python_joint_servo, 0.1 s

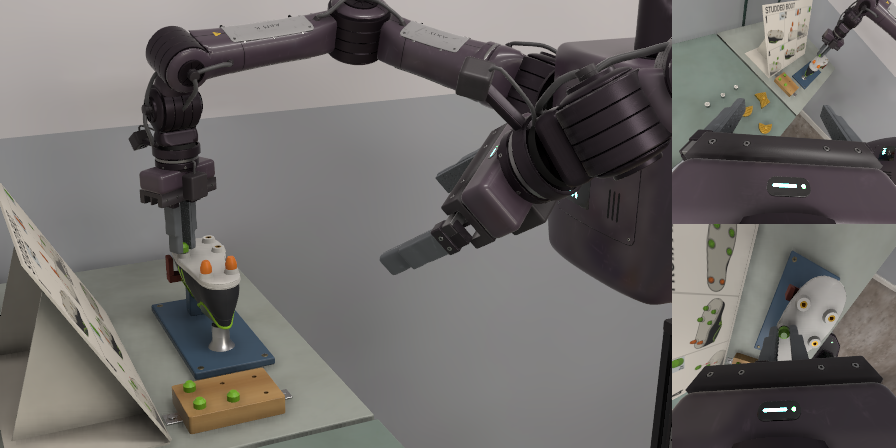R joints 114 48 -122 66 -84 20 162, 562 -416 151, -1 -1 -100, -84 -54 1, 15. L joints 66 82 -30 119 -65 36 -72, 457 205 376, 36 -76 -55, -72 -60 36, 110. Torso joints 725. Base. Camera 809 945 656, -32 -89 -33, -94 34 -1
right.servo_j([1.991, 0.830, -2.131, 1.149, -1.470, 0.349, 2.823])
right.gripper.move(0.015)
left.servo_j([1.144, 1.437, -0.515, 2.071, -1.140, 0.623, -1.258])
left.gripper.move(0.110)
torso.move(0.725)
base.move(0.000, 0.000, 0.000)

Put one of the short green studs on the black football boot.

right.servo_j([1.990, 0.832, -2.131, 1.150, -1.468, 0.348, 2.822])
right.gripper.move(0.030)
left.servo_j([1.145, 1.436, -0.515, 2.071, -1.141, 0.622, -1.258])
